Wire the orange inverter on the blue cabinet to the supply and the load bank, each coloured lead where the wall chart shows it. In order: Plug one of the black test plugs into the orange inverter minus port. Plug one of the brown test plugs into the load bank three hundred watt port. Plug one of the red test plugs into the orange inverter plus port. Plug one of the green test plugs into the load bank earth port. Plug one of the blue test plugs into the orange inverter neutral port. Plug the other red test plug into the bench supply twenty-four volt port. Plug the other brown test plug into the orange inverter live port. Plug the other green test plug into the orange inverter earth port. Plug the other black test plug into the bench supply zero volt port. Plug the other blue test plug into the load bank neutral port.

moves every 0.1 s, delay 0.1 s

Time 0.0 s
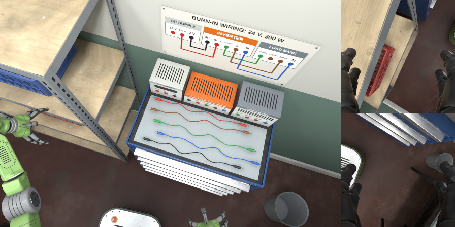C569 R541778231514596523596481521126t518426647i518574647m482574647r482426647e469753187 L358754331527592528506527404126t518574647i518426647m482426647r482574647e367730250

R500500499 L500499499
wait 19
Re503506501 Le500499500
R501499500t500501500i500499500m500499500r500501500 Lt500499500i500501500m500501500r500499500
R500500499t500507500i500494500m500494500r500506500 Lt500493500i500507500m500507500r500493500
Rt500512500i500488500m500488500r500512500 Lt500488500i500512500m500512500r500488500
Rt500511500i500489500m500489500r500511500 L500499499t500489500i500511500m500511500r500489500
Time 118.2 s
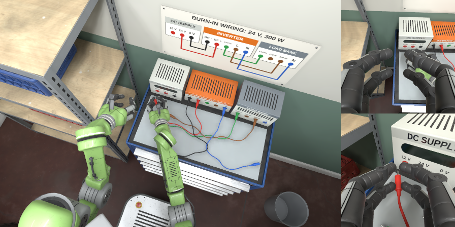C569 R484762365486543589599500516003t518490646i518510646m482512647r482488647e510757237 L458707339524564573595500469018t518517646i518483646m482483646r482517646e430735259

R505496496500526500500
R506501499501524500500
R507506502500521499500m500487495r500512495
R509510505500518499500r500513495
R509513507500514500500m500486494
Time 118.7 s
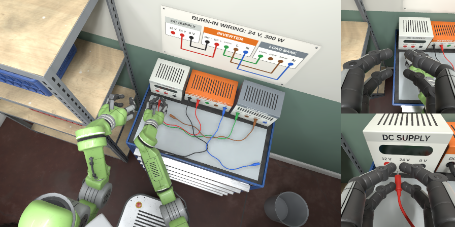C569 R488763365522543588597500476003t518490646i518510646m482512647r482489647e504756240 L458707339524564573595500469018t518517646i518483646m482483646r482517646e430735259

R507517509500509500500
R505517510r500514494
R504511506m500486494
Rm500485493
hold
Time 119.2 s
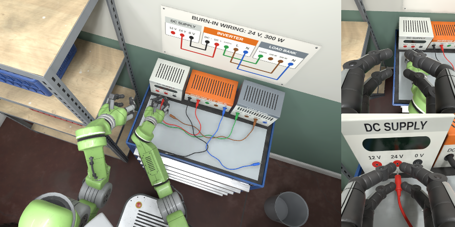C569 R491770369531543585594500465003t518490646i518510646m482511647r482489647e501754245 L458707339524564573595500469018t518517646i518483646m482483646r482517646e430735259

R500499498r500515494
Rm500485493
Rm500484493
R502499504r500516493
R505500511499500500500
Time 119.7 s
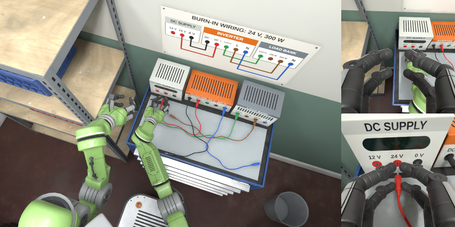C569 R491770369531543585594500465003t518490646i518510646m482511647r482489647e501754245 L458707339524564573595500469018t518517646i518483646m482483646r482517646e430735259

R506500515
R505499512501500500500m500483493r500517493
R503499508504499499500
R503500505507500498500r500517492
R502499505508500497500r500517492
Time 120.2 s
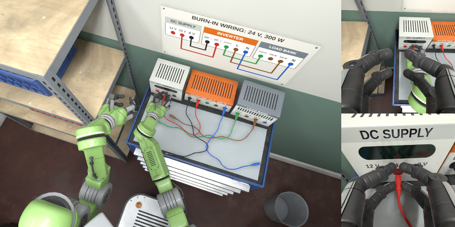C569 R493771375531541586594500466003t518490646i518510646m482511647r482489647e501753249 L458707339524564573595500469018t518517646i518483646m482483646r482517646e430735259

R502498505507500498500m500482492r500518492
Rt500494500i500506500m500489493r500511493
R501499500502500500500t500490500i500510500m500494494r500506494
R501499499m500495494r500504494
Rm500496496r500502496
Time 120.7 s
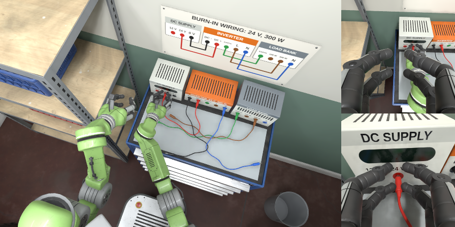C569 R493770376533534588594500465017t518483646i518516646m482512645r482489644e501754249 L458707339524564573595500469018t518517646i518483646m482483646r482517646e430735260

Rm500497497r500501498
Rm500499499r500500499
Rm500501500r500499500
Rm500502501r500498501
Rm500503502r500496503
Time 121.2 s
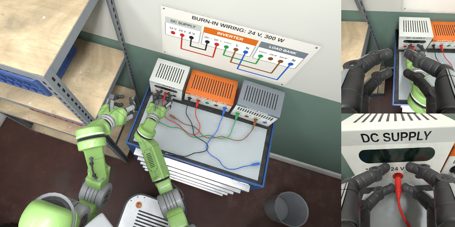C569 R493770376533533589594500465023t518480646i518520646m482512643r482487643e501754249 L458707339524564573595500469018t518517646i518483646m482483646r482517646e430735259

Rm500506503r500494503
Rr500495503
Rm500504502
R500499498
hold
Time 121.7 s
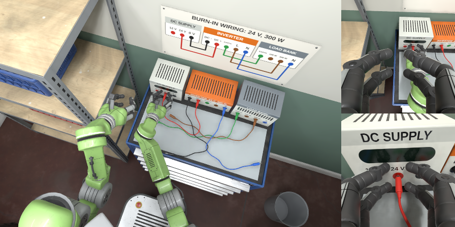C569 R493770376533533588594500465023t518480646i518520646m482519646r482481647e501754249 L458707339524564573595500469018t518517646i518483646m482483646r482517646e430735259

hold
hold
R500501493495498501500
R498502488491497503500t500502500i500498500m500497500r500503500
R498501489493497503500i500496499m500495499r500505499
R499500495497499501500t500510497i500485495m500484494r500516494
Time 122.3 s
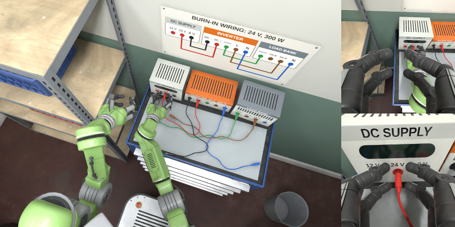C569 R493771374530539587595500467023t518481646i518519646m482519647r482481647e501754247 L458707339524564573595500469018t518517646i518483646m482483646r482517646e430735259

Rt500501500i500499500m500499500r500501500
R500499499t500507498i500491497m500491497r500509497
Rt500497502i500505503m500507503r500494503
Rt500502501i500499502m500499502r500501502
Rt500502502m500504502r500496502
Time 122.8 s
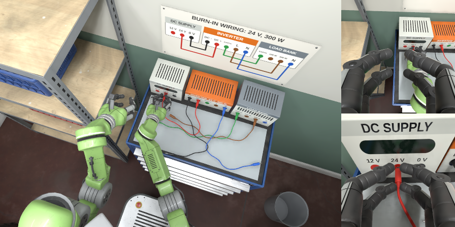C569 R492771373529542586595500468007t518488645i518510644m482510645r482490645e502754247 L458707339524564573595500469018t518517646i518483646m482483646r482517646e430735259

Ri500496500
Rt500505500i500495500
R501499499t500506500i500495500
Rt500506500i500496500
Rt500503498i500496498m500494498r500506498
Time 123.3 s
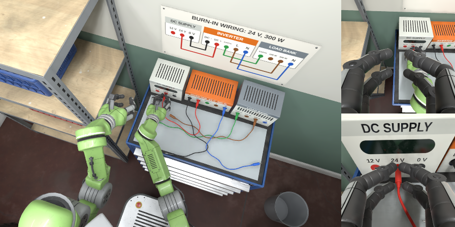C569 R492771373529542586595500468000t518492647i518508647m482514647r482486647e502754247 L458707339524564573595500469018t518517646i518483646m482483646r482517646e430735259

Rt500512493i500481490m500479491r500521491
R500499499t500507496i500489495m500488496r500512496
Rt500508497i500489495m500490496r500510496
R500499501499500497500t500518490i500474485m500475487r500525487
R500499504497500491500t500528482i500461472m500462474r500538474
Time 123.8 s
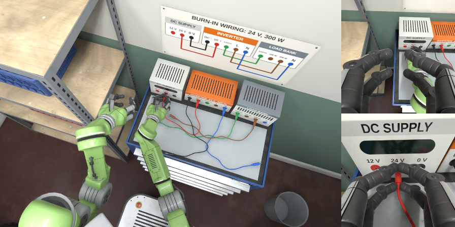C569 R492771373529542586595500468000t518495646i518506646m482509645r482491645e502754247 L458707339524564573595500469018t518517646i518483646m482483646r482517646e430735259

R499499506495500485500t500528481i500461470m500462473r500538473
R499499507495500483500
R501500507
R504499506502500504500
R507499506505500514500
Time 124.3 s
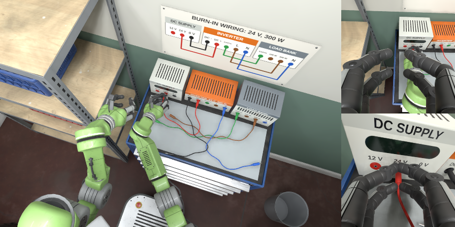C569 R492771374537541583593478469000t518496646i518505645m482508645r482492645e498751251 L458707339524564573595500469018t518517646i518483646m482483646r482517646e430735259

R508499506507500519500
R508499507508500520500
R508501506507500519500
hold
R502500507500500497500
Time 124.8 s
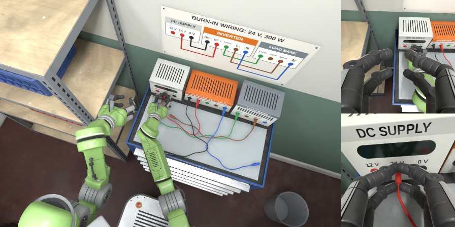C569 R493771375525543587594509468000t518496646i518505645m482508645r482492645e503754248 L458706339524564573595500469018t518517646i518483646m482483646r482517646e430735260

R500499505498500489500
R499499502498500490500
R500499500
R501499499500500498500
hold
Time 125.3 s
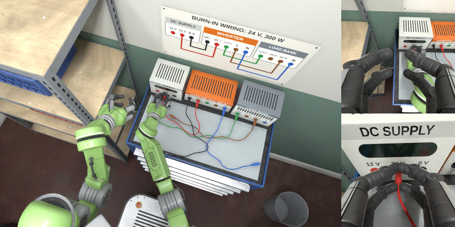C569 R493771375528543586595500468000t518496646i518505645m482508645r482492645e501753249 L458707339524564573595500469018t518517646i518483646m482483646r482517646e430735260

hold
R501499499i500462472m500463474r500537474
R500500499t500518488i500472481m500472483r500528483
Rt500500497i500495495m500493496r500507496
R500499499t500486501i500512501m500509501r500491501
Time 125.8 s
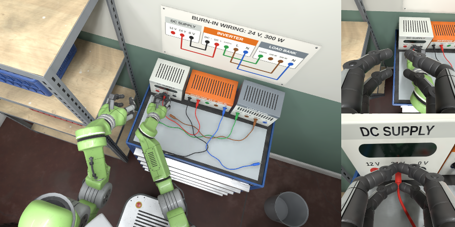C569 R493771375529542586595500468000t518496645i518505645m482508645r482492645e501753249 L458707339524564573595500469018t518517646i518483646m482483646r482517646e430735259

R501499499t500486502i500515502m500512502r500488502
R500497498t500494502i500508503m500507502r500493502
R499489494t500498500i500504501m500503501r500496501
R498480490500499500500i500501500r500500501
R500476486500496500500r500501500
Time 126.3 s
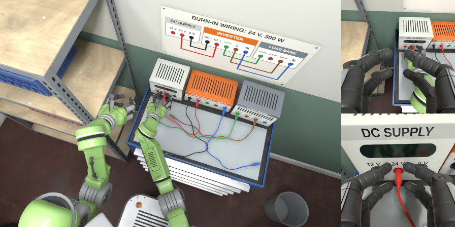C569 R493770374529542586595500468016t518484647i518516647m482518647r482483647e501753248 L458707339524564573595500469018t518517646i518483646m482483646r482517646e430735259

R502479483500491500500m500499500r500501500
R506482482500486500500
R509485482500482500500
R512490483500478500500
R514495483500475500500
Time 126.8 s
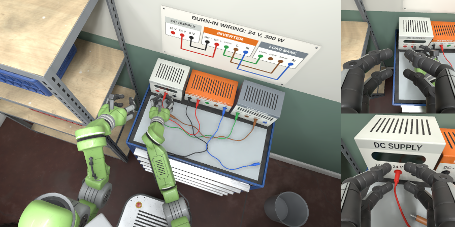C569 R494760366513543590599499486018t518483646i518517646m482517647r482483647e507755239 L458707339524564573595500468018t518517646i518483646m482483646r482517646e430735259

R516498484500473500500
R516499485500472501500
R516500487500471501500
R516502489500471500500
R515504490500470500500
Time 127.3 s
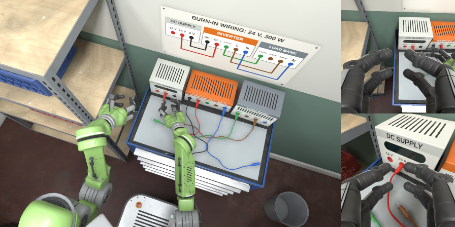C569 R500759358471543586595500532018t518483646i518517646m482517647r482483647e517757232 L458707339524564573595500468018t518517646i518483646m482483646r482517646e430735259

R515505491500470501500
R515505492500471501500
R515507493500472500500
R514508493499473500500
R514511492499475500500
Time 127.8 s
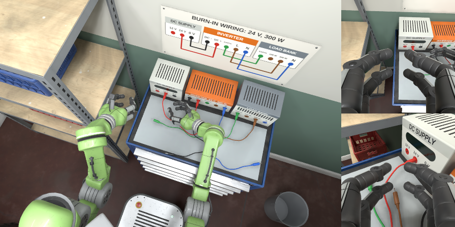C569 R506761354434542562568499574018t518483646i518517646m482517647r482483647e527753243 L458707339524564573595500469018t518517646i518483646m482483646r482517646e430735259

R514515491499481500500
R513518490500487500500
R508513493
hold
R499500498
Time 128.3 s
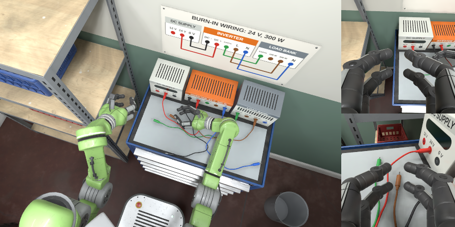C569 R512769349418542540544499590018t518483646i518517646m482517647r482483647e534748252 L458707339524564573595500469018t518517646i518483646m482483646r482517646e430735259

hold
R498500500
R494505502
R489509504499500500500
R486511505
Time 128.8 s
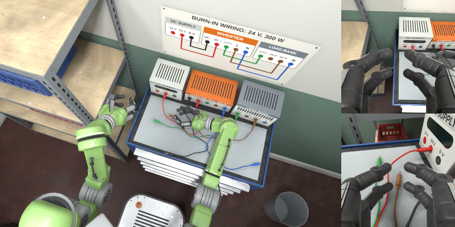C569 R511770350419542540544499590018t518483646i518517646m482517647r482483647e534748253 L458707339524564573595500469018t518517646i518483646m482483646r482517646e430735259

R486511505
R488512504
R492512503
R496509502500502500500
R500505502500504500500
